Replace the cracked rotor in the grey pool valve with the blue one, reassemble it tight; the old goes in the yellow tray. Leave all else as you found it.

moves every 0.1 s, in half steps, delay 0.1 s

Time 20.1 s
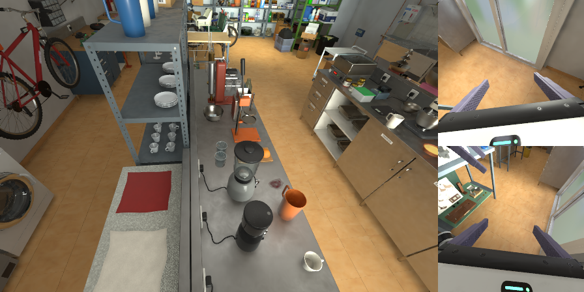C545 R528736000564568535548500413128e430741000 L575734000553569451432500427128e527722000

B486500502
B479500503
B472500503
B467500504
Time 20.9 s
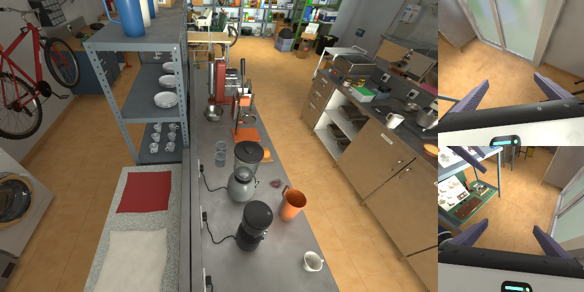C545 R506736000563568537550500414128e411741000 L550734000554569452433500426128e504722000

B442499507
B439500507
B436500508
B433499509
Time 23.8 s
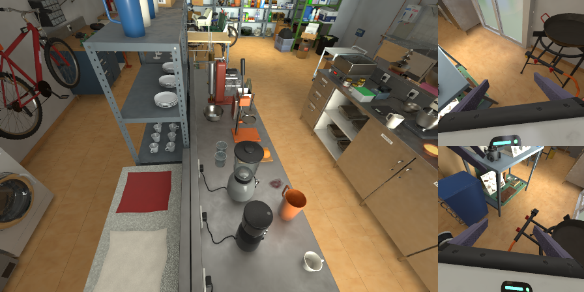C545 R376736000558568544561500420128e283741000 L412734000559569459443500418128e350722034

R500492500e500492500 L500492500e500492500
R500482500e500480500 L500482500e500482500
R500472500e498470499 L500472500e500470500
R500464500e503466500 L500464500e500464500
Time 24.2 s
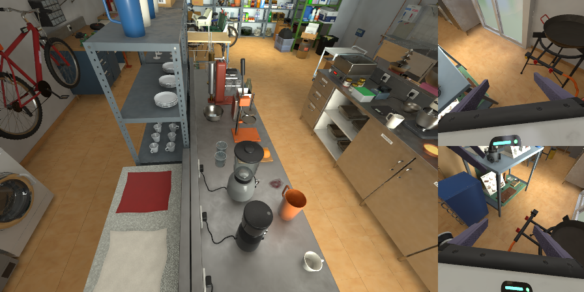C545 R376733000558568544561500420128e283739000 L412731000559569459443500418128e350720034

R500456500e509464502 L500454500e500460497
R500458500e504464501 L500456500e501462498
R500462500e500462500 L500462500e500462500
R500462500e500462500 L500464500e500462500
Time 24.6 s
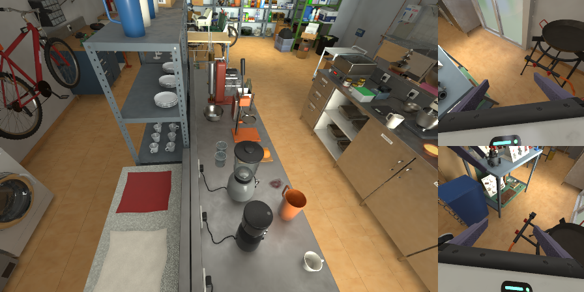C545 R376724000558568544561500420128e284731000 L412721000559569459443500418128e350711033

R500460500e500462500 L500462500e500462500
R500460500e500460500 L500460500e500460500
R500462500e497460500 L500462500e500462500
R500458500e500458500 L500458500e500458500
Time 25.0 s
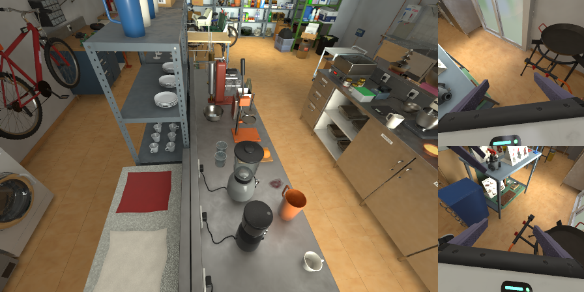C545 R376715000558568544561500420128e284723000 L412713000559569459443500418128e350702033

R500460500e500458500 L500460500e499458502
R500464500e498462499 L500462500e502460501
R500462500e500462500 L500462500e500462500
R500460500e500460500 L500462500e500462500
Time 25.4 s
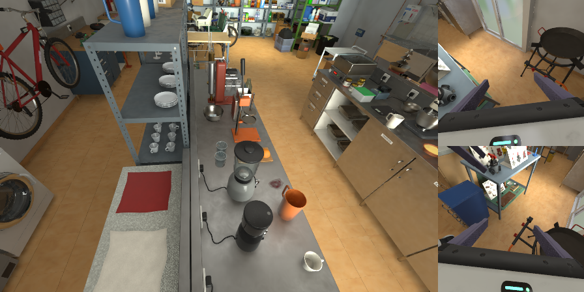C545 R376706000558568544561500420128e284714000 L412704000559569459443500418128e350693033

R500462500e500460500 L499462502e500462500
R500462500e500462500 L500460500e500462500
R500464500e500462500 L500462500e500462500
R500464500e500462500 L500464500e500464500
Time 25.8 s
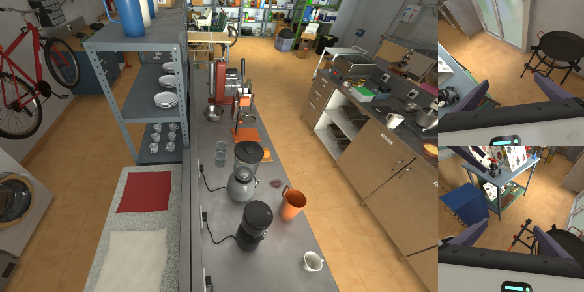C545 R376697000558568544561500420128e284705000 L412695000559569459443500418128e350684033

R500464500e500462500 L500466500e500464500
R500462500e500462500 L500464500e500462500
R500462500e500462500 L500464500e500462500
R500462500e500462500 L500462500e500462500
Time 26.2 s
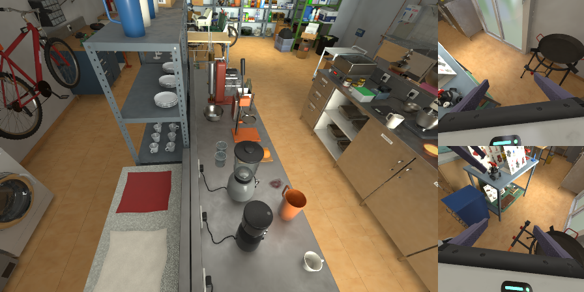C545 R376689000558568544561500420128e284696000 L412687000559569459443500418128e350676033

R500464500e500462500 L500462500e500464500
R500468500e497464500 L500466500e500466500
R500478500e491468498 L500478500e500472503
R500488500e493480499 L500488500e500484503
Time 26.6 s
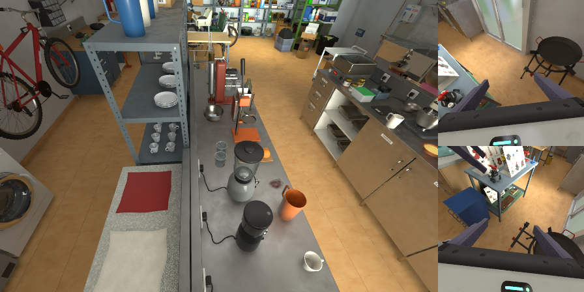C545 R376681000558568544561500420128e284688000 L412679000559569459443500418128e350668034

R500496500
hold
hold
hold
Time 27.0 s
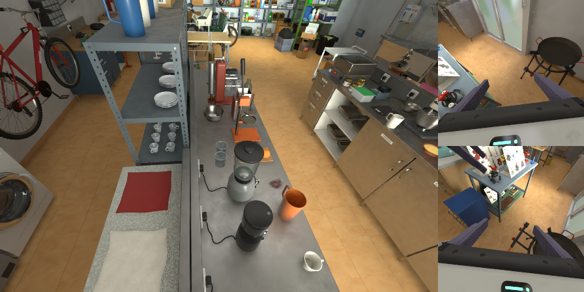C545 R376681000558568544561500420128e283686000 L412678000559569459443500418128e350666034

hold
R504502498500502500500
R514510496499510502500
R525520493496518502500
R538528490496526499500e498496499
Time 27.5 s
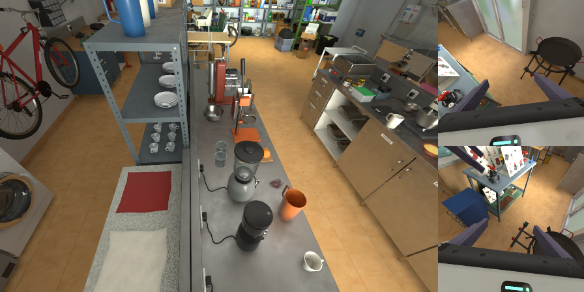C545 R377682000559569542558500418128e283686000 L412678000559569459443500418128e350666034

R545536488494534495500e494494498
R549536490494538492500e494496498
R552534495496536486500e500494500
R551528505497532479500e494498498
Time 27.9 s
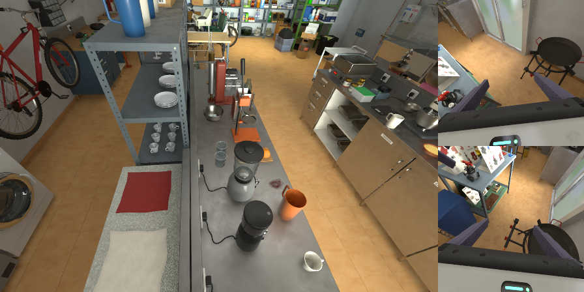C545 R387689000569568523536495407128e283685000 L412678000559569459443500418128e350666034

R544522520498526475500e494500498
R534514535504518471500e497498500
R523508552508508470500e491498498
R512506566511500472500e496496499
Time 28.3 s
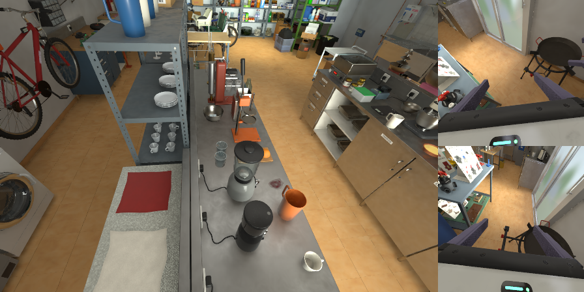C545 R397695000583555507515490402128e283685000 L412678000559569459443500418128e350666034

R499506574513494476500e494500498
R492504573513490479500e496500499
R488504566513488485500e496498499
R485502553509488489500e496498499
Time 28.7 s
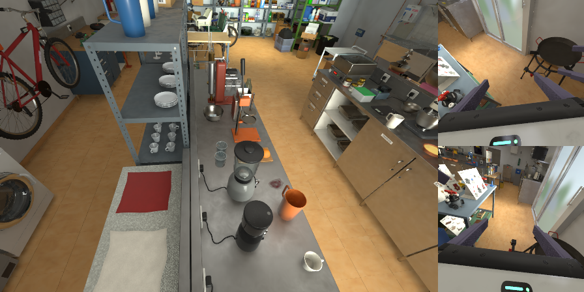C545 R397696000592537514517496402128e282685000 L412678000559569459443500418128e350666034

R488502535507492492500e496498499
R494502516
hold
hold
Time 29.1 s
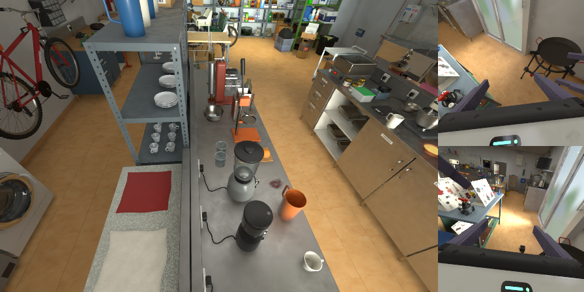C545 R395696000593530521523500403128e281685000 L412678000559569459443500418128e350666034

hold
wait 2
R501498498
hold
hold
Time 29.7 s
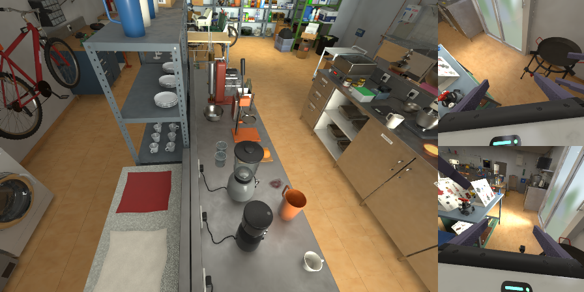C545 R395696000593531522523500403128e281685000 L412678000559569459443500418128e350666034

hold
B500500501
B500500506
B500500512
B500500518
B500500524
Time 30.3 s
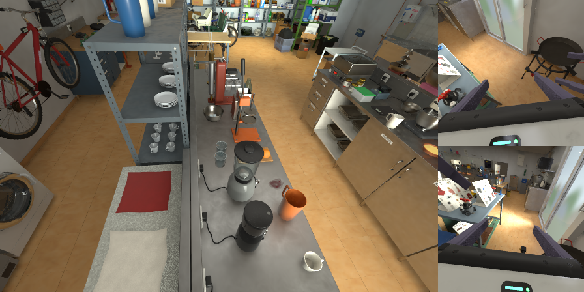C545 R396696000592531523524500403128e284685000 L412678000560569460445500417128e349666036

L500500503 B500500530
R502500501 B500500536
B500500542
R500500503500498500500 B500500547
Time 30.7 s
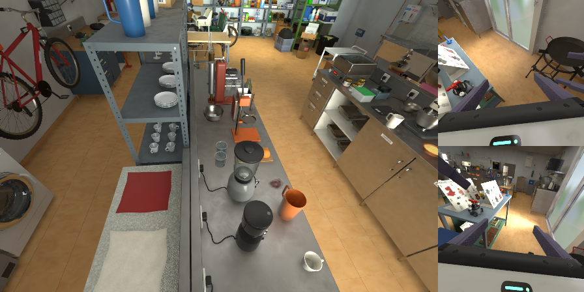C545 R401696000590531532533500406128e296685000 L412678000563569466452500412128e341666044

B500500551
B500500556
B500500561
L500500503 B500500565
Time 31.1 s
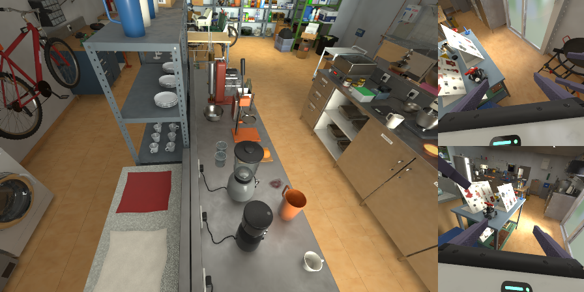C545 R408696000583531546548500413128e317685000 L410678000568569476467500406128e327666056

B500500568
B500500572
B500500575
B500500577
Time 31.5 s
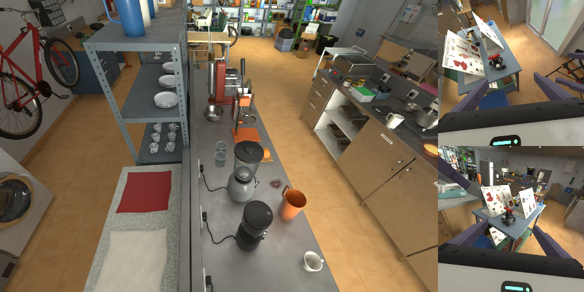C545 R410696000572531563566500425128e342685000 L401678017572569491488500401128e304666069

R499500502 B500500579
B500500581
B500500582
B500500582
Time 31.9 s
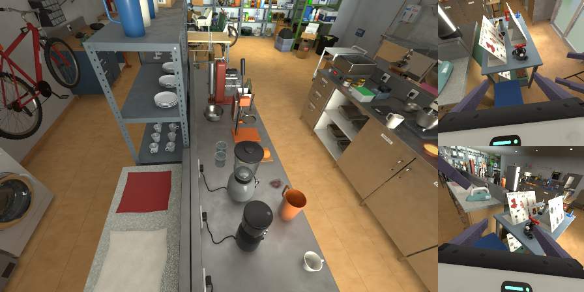C545 R404696002554531578582500443128e366685000 L382678051572569509512500401128e276666077

B500500582
B500500582
B500500582
B500500581
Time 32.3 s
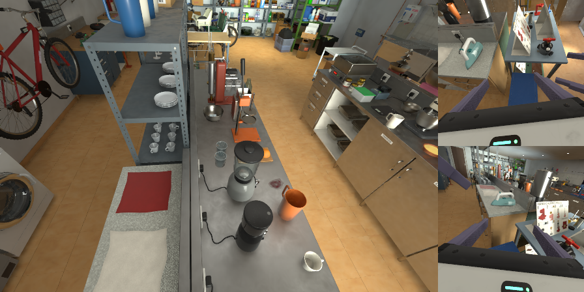C545 R388696038532531590594500466128e384685000 L355678080567569527537500407128e245666078

B500500579
B500500577
B500500574
B500500571
